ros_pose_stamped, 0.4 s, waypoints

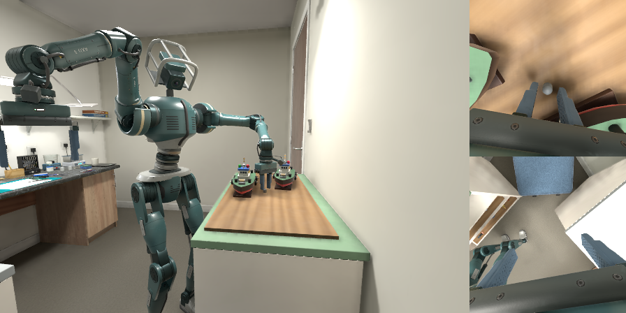R 355 -579 264, 0 0 -100, 0 -100 0, 110. L 478 218 42, 0 0 -100, -26 -97 0, 33. Base. Camera 995 -687 330, -61 78 -13, 79 62 0
right_pose: {position: {x: 0.3553, y: -0.5794, z: 0.2643}, orientation: {x: 1.000, y: 0.001, z: 0.001, w: 0.000}}
right_gripper: {position: 0.1100}
left_pose: {position: {x: 0.4777, y: 0.2179, z: 0.0422}, orientation: {x: -0.991, y: 0.131, z: 0.000, w: 0.000}}
left_gripper: {position: 0.0334}
base: {forward: 0.0000, left: 0.0000, turn_left: 0.000}

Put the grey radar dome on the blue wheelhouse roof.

right_pose: {position: {x: 0.3555, y: -0.5794, z: 0.2641}, orientation: {x: 1.000, y: 0.001, z: 0.001, w: 0.000}}
left_pose: {position: {x: 0.4776, y: 0.2177, z: 0.0271}, orientation: {x: -0.991, y: 0.131, z: 0.000, w: 0.000}}
left_gripper: {position: 0.0328}
